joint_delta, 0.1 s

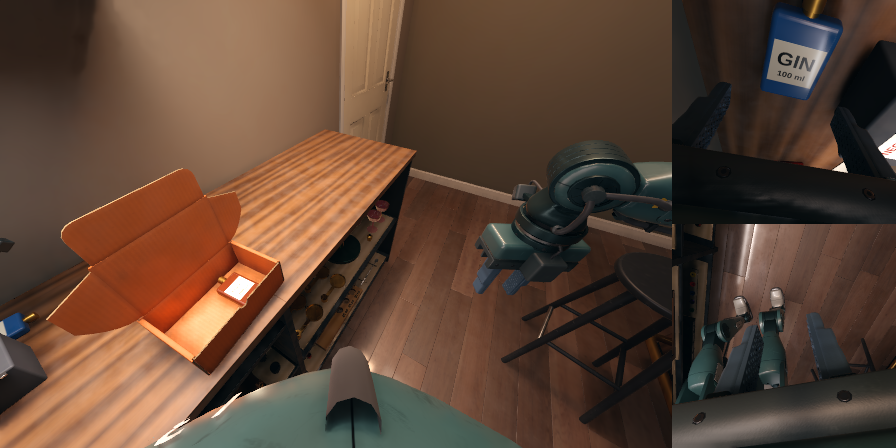R joints 103 67 -98 130 -84 90 62, 345 -252 1086, 1 0 -100, 0 -100 0, 40. L joints 74 83 -90 52 -101 86 -61, 283 747 986, -30 20 -93, -54 -84 -1, 88. Torso joints 487. Base. Head 3 42. Camera 113 4 1422, 74 4 -67, 5 -100 0

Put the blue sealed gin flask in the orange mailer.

R500500500500500500500500 L458488486496528454513500 B500500500 E500499
